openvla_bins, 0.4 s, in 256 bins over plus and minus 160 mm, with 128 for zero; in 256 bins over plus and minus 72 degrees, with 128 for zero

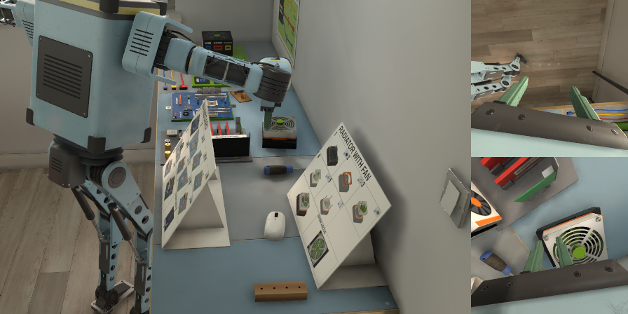R 118 -124 1976, -3 85 53, 20 -51 84, 26. L -640 -460 2157, -3 84 54, 20 -52 83, 82. Base. Camera 1021, 2 -85 -53

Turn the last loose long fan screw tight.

147 117 142 130 58 84 60 128 128 128 128 128 128 191 128 128 128
